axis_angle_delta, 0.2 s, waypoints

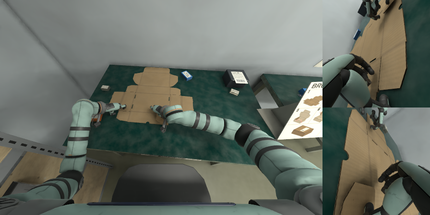R 460 20 791, 24 -4 -97, 65 75 13, 30, tips 12 10 91, 13 69 91, 5 37 62. L 481 254 785, 25 -1 -97, -51 85 -14, 30, tips 13 -10 91, 13 -69 92, 5 -37 62. Base. Head 0 49. Camera 138 1 1346, 55 0 -83, 0 -100 0

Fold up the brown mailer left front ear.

right position: 0.1 -0.1 -0.6; rotation: 0.78 -0.60 -0.19 0.6; gripper: 3.1; thumb: 0.3 -0.2 0.1; index: 0.0 0.0 0.0; middle: 0.0 0.0 -0.1
left position: 0.0 -1.2 -0.4; rotation: 0.32 0.81 -0.50 0.8; gripper: 3.1; thumb: 0.0 0.0 0.0; index: 0.0 0.0 0.0; middle: 0.0 -0.1 0.0
base: 0.0 0.1 -0.1
